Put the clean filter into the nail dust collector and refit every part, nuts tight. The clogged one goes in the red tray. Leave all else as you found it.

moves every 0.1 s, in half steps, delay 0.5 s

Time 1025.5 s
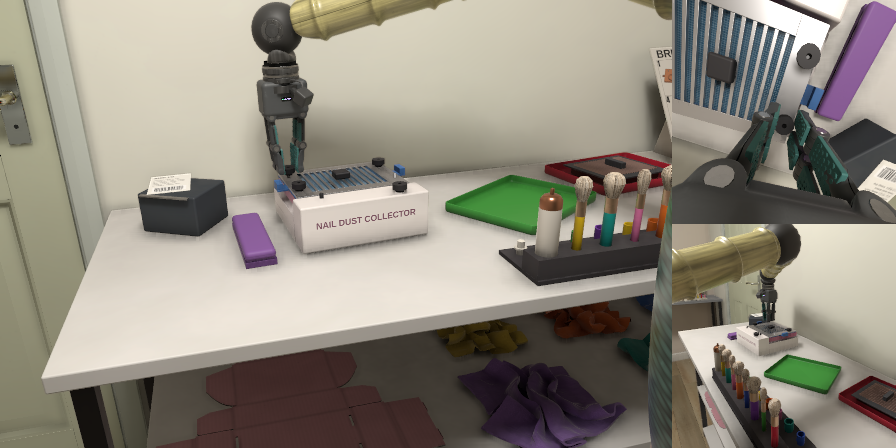C522 R474569504500600501405500468022e590487482

R498496500500600500500e492476486
R498496500500600500500
R498496500502600500500e490474486
R498496500502600500500
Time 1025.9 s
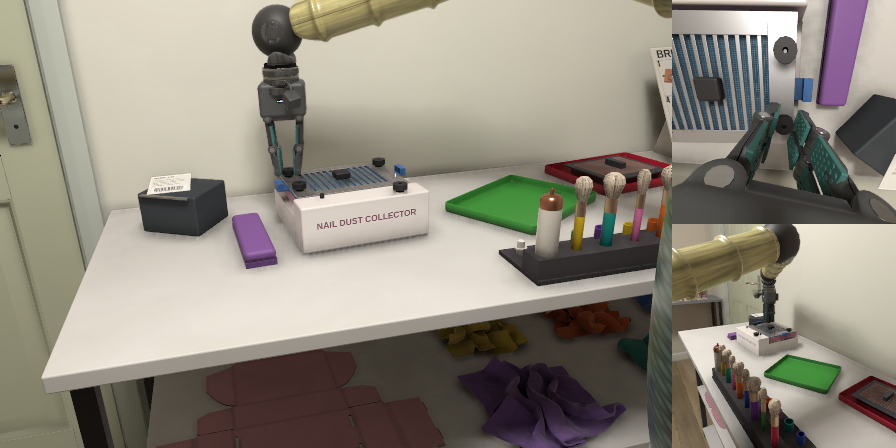C522 R474570504500600500401500516022e589484480

R500496500500600500500
R500496500500600500500e485472479
R500496500500600500500
R498496500500600500500e483474479
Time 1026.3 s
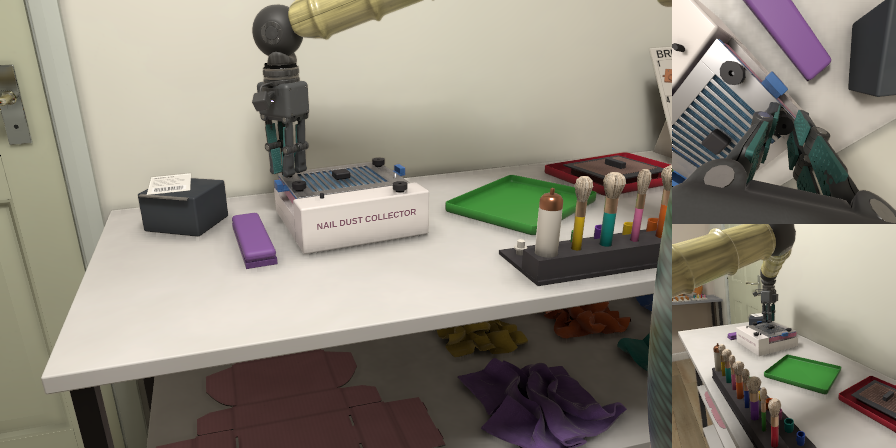C522 R474570504500600500440500580022e587479477

R498496500500600498500
R498496500500600500500e482474476
R498496500502600500500
R500494500502600500500e481474472
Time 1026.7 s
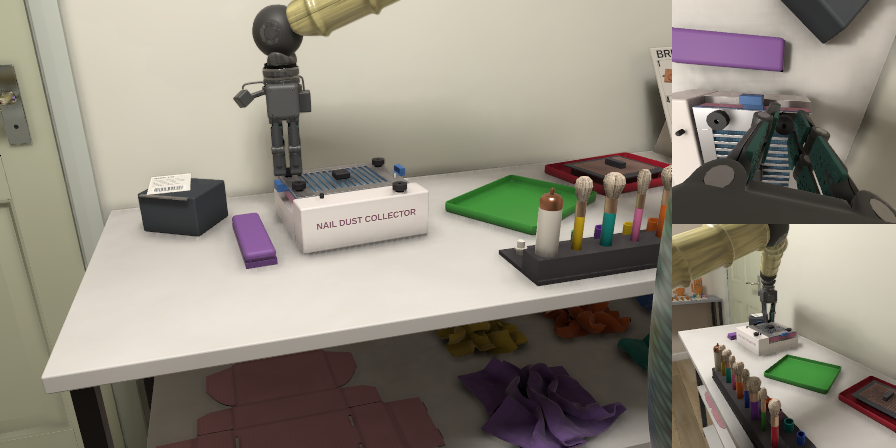C522 R474570504500600500512500599022e584473472

R500494500500600500500
R500494500500600500500
R500494500502600500500e472472465
R500494498502600500500
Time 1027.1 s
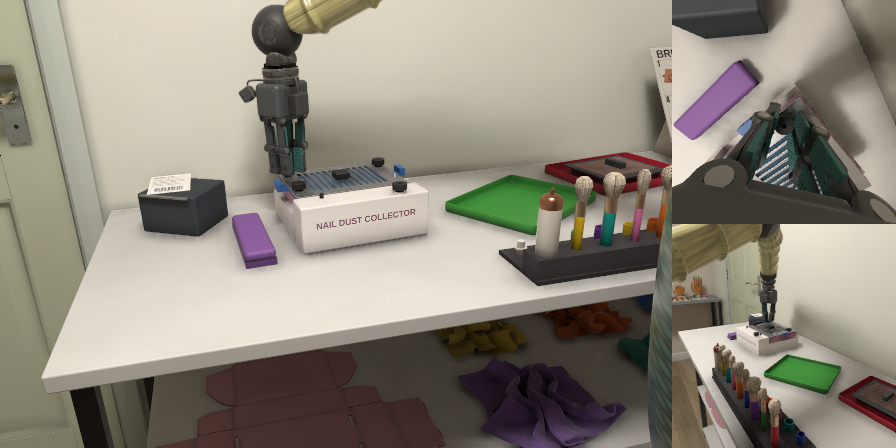C522 R474570504500600500583500556022e579467467

R500494498500600500500e474478465
R500494498500600500500
R500494500500596500500
R500494500500586498500e473486467
